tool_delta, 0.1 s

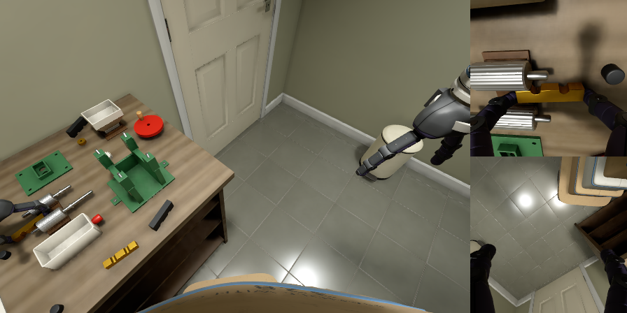R 301 319 220, 0 100 0, -99 0 -16, 126, tips 0 -74 146, 0 74 147. L -538 556 190, -5 98 19, -68 11 -73, 75, tips 0 48 146, 0 -44 146. Base. Camera 577, 0 80 60, 100 0 0

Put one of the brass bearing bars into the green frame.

R500500500500500500500i500500500 L500500499500500500483t500462492i500550484 B500500500
